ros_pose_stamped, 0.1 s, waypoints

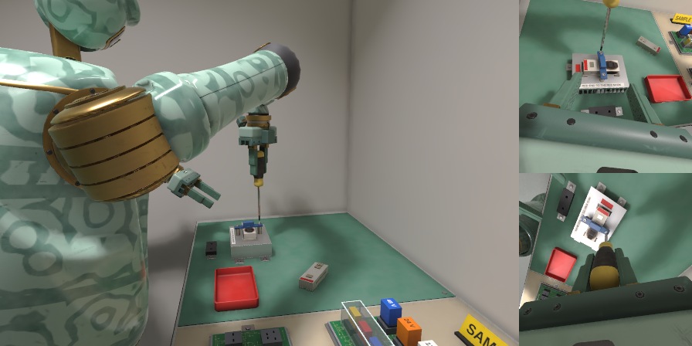R 534 65 229, -2 3 -100, 99 16 -2, 29. L 433 153 147, 55 -62 -56, -75 -67 0, 70. Base. Camera -23 -586 388, 64 74 -19, 75 -66 -3
right_pose: {position: {x: 0.5341, y: 0.0652, z: 0.2290}, orientation: {x: -0.648, y: -0.762, z: -0.003, w: 0.017}}
right_gripper: {position: 0.0292}
left_pose: {position: {x: 0.4330, y: 0.1533, z: 0.1467}, orientation: {x: 0.806, y: -0.359, z: 0.428, w: 0.193}}
left_gripper: {position: 0.0702}
base: {forward: 0.0000, left: 0.0000, turn_left: 0.000}

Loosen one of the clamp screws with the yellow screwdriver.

right_pose: {position: {x: 0.5336, y: 0.0648, z: 0.2290}, orientation: {x: -0.818, y: -0.575, z: -0.008, w: 0.014}}
right_gripper: {position: 0.0003}
left_pose: {position: {x: 0.4320, y: 0.1537, z: 0.1465}, orientation: {x: 0.806, y: -0.363, z: 0.427, w: 0.190}}
base: {forward: 0.0003, left: -0.0005, turn_left: 0.000}
